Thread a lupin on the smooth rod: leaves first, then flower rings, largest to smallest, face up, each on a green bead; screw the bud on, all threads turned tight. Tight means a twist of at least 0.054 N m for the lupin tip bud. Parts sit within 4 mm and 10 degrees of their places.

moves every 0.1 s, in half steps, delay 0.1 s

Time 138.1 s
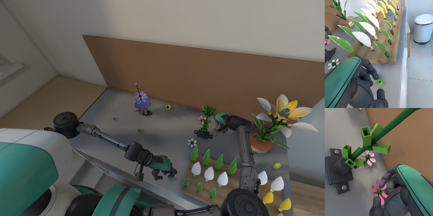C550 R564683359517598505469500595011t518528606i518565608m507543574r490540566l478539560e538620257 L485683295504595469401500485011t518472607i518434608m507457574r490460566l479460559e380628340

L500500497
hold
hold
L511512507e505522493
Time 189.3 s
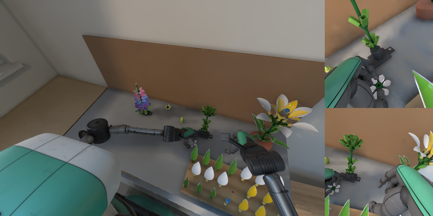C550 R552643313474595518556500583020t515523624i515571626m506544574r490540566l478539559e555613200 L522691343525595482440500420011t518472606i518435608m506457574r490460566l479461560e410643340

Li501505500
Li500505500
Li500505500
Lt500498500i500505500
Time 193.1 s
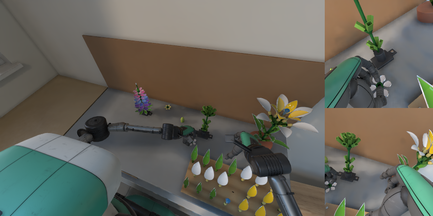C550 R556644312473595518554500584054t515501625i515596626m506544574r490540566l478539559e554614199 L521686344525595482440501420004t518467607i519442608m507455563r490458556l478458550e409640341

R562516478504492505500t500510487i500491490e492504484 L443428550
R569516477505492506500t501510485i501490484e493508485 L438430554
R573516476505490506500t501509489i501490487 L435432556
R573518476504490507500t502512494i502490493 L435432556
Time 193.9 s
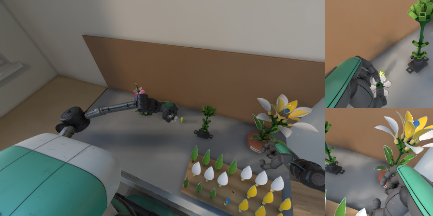C550 R583651303462591518544501590017t517525606i517571607m506544574r490540566l478539559e553615197 L496658365525595482441500419004t518467606i519442608m507455563r490458556l478458550e386628348

R574522480505492506500t500499500i500496500 L436434555
R574522483504492505500t501503500i501496500 L436432555
R571528486502494506500i500497500 L435432556
R569530493504494507500t501504500r500500499 L435432556500498500500t502493496r500499500
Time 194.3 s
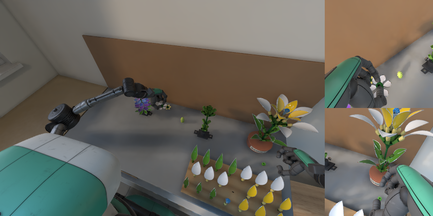C550 R598656299456588518539500592016t517525606i517567607m506544574r490540567l478539559e556615203 L482644377525595482441500419004t518467606i519442608m507455563r490458556l478458550e377623348

R563538498504494507500t500501500 L434434555
R554542500502496506500t500503499i501496499m500500498r500500497l501500499 L435434556
R542548504502498506500t500501500i500500501m500500501r499500500l500500501 L433436557e475472495
R529554507502498506500t500502499i500497499m500499500l501500500 L430438557e476472493
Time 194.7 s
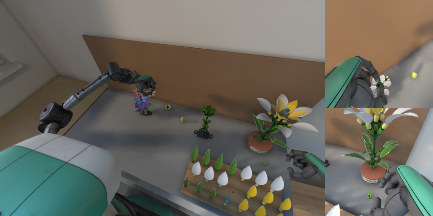C550 R610663298451585519535500594011t517528606i518564607m506544573r490540565l479539559e560617215 L469631388525595482442500419004t519467607i519442608m507455563r490457556l478458551e370618347

R510562512501498504500t500500501i499501501m500500501r500500501l500500501 L426450558500498500500e476480493
R491564518500500503500i500501500 L428464557e478488492
R475564520 L440488547
R467556522500504500500 L460500533
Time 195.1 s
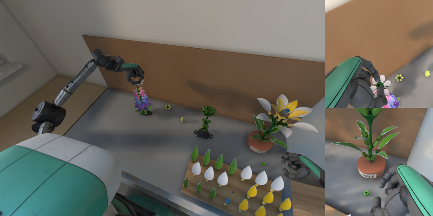C550 R610677302448583519534500594011t517528607i518565608m506544574r490540566l479539560e561621224 L453622401525595482442500418004t519467607i519442608m507455563r490457556l478458551e365613345

R462550520 L480510516
R464542516
R469532513500502500500
R474524509
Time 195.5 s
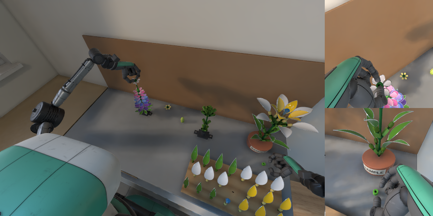C550 R603686305448583519536500593011t517528607i518565608m506544574r490540566l479539560e561622221 L451623403525595482442500418004t519467607i519442608m507455563r490457556l478458551e364614345

R484512506500502497500
hold
hold
hold
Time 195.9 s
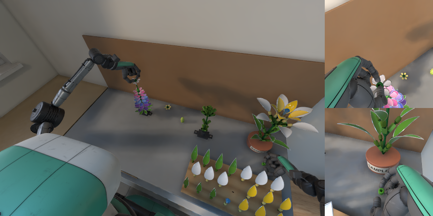C550 R601688306450584520537500593011t517528607i518565608m506544574r490540566l479539560e560622219 L451623403525595482443500418004t519467607i519442608m507455563r490457556l478458551e364614345

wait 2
R505508512 L497508500
R508518522 L497516500
R507524521 L498522501
R503520510t500503500i500497500 L500526500
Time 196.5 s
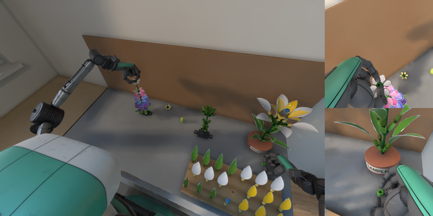C550 R602690308450584520537500593011t517528607i518565608m506544574r490540566l479539560e561624222 L450624403525595483443500418004t519467607i519442608m507455563r490457556l478458551e364615345

R501512502t500505500i500495500 L500538500
L499548498
Ri500495500 L499546498
Ri500495500 L500532500
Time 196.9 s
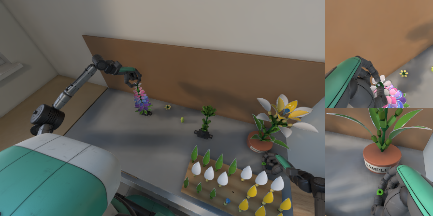C550 R602693309450584520537500593005t517533607i518561608m506544574r490540566l479539560e561625225 L451633403525595482442500418004t519467607i519442608m507455563r490457556l478458551e361619344

Rt500498500i500499500 L500516500
Rt501501498i501498498m500500499r500500499l500500499
Rt501505497i501496497m500500497r500500497l500500497
Rt501507496i501494496l501500497
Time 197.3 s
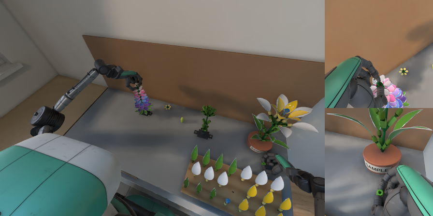C550 R602693310450584520537500593004t518532606i519559607m506544573r490540565l478539559e561625225 L451636403525595482442500418004t519467607i519442608m507455563r490457556l478458551e361620344

Ri501495497m500500497r500500497
Rt500507498i501493498m500500497r500500497l501501498
Rt500506498i501493497m500500497l501500498
Ri501492497m500500497r500500497l500500498
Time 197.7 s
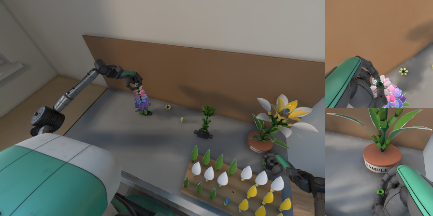C550 R602693310450584520537500593002t518534605i518558608m507544569r490540561l479540556e561625225 L451636403525595482442500418004t519467607i519442608m507455563r490457556l478458551e361620344

Rt501507497m500500497l500500498
R503490497501502502500m500500497r500501497l500500498 Lt500496498i500504497
R509472495 Lt499500500i500501500
R524450488500510500500m500500497l500501498 Lt500501500i500499500
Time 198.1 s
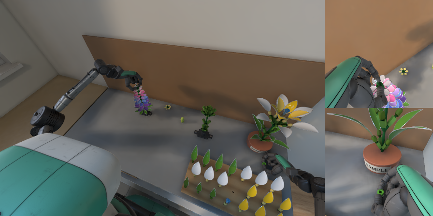C550 R602692309449584520537500593002t518534606i518558608m507544566r490540559l479540553e561625225 L451636403525595482442500418004t519467607i519442608m507455563r490457556l478458551e361620344

R545434476500518500500 Lt500502500i500498500
R553422467500526500500m500501498r499501499 L494492502t500503500i500497500
R545412466500528500500 L486482509t500505501i499493500m500501505r500502503l500502504
R517406473500528500500 L471478518t499503500m500502507r500501503l500501503
